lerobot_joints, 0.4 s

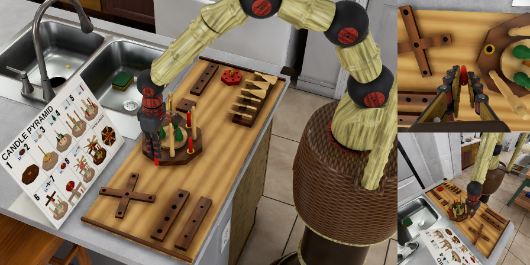R joints -16 28 33 79 1 39 15, 631 173 124, 0 1 -100, 1 -100 -1, 12. Torso joints 424. Base. Camera 94 1247 1385, 24 -67 -70, -94 -34 0
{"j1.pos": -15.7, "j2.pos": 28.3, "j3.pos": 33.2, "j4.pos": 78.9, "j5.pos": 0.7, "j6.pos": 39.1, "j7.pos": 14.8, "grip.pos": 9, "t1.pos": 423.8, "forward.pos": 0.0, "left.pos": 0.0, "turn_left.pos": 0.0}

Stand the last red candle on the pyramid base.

{"j1.pos": -9.9, "j2.pos": 31.4, "j3.pos": 32.1, "j4.pos": 75.5, "j5.pos": 0.4, "j6.pos": 40.4, "j7.pos": 9.2, "grip.pos": 0, "t1.pos": 423.8, "forward.pos": 0.0, "left.pos": 0.0, "turn_left.pos": 0.0}
